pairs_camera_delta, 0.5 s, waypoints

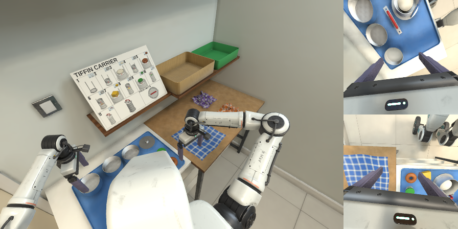R 103 200 864, 5 73 69, -78 45 -43, 128. L -412 294 748, 6 73 68, 38 62 -69, 128. Base. Camera 900, -5 -73 -69

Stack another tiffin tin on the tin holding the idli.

R: position x=+0 y=+0 z=+0 | L: position x=-47 y=+55 z=+93 rotation rx=+0.3 ry=-0.3 rz=+0.2 | base forward=+0 left=+0 turn_left=+0.0
